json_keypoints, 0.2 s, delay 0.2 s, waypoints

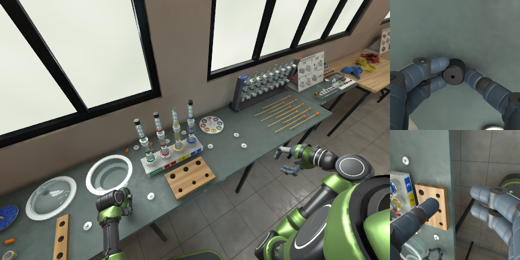R 388 -432 1108, 36 17 -92, -84 -37 -40, 34, tips 0 -26 145, 12 25 147, -12 25 146. L 437 279 781, -13 2 -99, 98 -16 -13, 15, tips 0 17 144, 12 -15 146, -12 -15 146. Base. Camera 110 -15 1692, 66 -12 -74, -18 -98 0
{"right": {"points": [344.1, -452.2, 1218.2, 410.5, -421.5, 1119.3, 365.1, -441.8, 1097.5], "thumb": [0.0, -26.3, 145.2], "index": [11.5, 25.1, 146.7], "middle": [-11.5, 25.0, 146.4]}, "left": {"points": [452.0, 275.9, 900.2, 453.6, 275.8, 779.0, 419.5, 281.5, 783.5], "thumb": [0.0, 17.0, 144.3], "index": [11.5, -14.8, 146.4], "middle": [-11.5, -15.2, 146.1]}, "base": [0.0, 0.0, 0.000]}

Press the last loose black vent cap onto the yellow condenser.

{"right": {"points": [344.5, -452.5, 1218.2, 410.4, -421.8, 1118.9, 365.4, -442.8, 1097.4], "thumb": [0.0, -26.4, 145.2], "index": [11.5, 25.0, 146.6], "middle": [-11.5, 24.8, 146.4]}, "left": {"points": [456.2, 271.8, 935.6, 449.5, 272.5, 815.4, 430.0, 275.8, 818.2], "thumb": [0.0, -14.0, 125.6], "index": [11.5, 13.2, 132.3], "middle": [-11.5, 11.2, 132.6]}}
